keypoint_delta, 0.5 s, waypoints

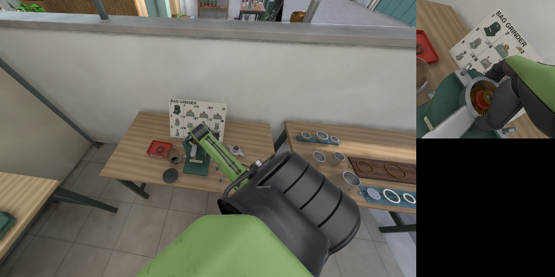R -72 670 485, 5 100 4, -32 -2 95, 74, tips 13 3 124, 25 92 125, 7 93 125, -11 43 56. Base. Head -40 53. Camera 893, 0 80 60, 100 0 0

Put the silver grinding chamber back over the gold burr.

R500511500494499512503500484t505556485i497469497m500473496r500500500 B500500500 E501500
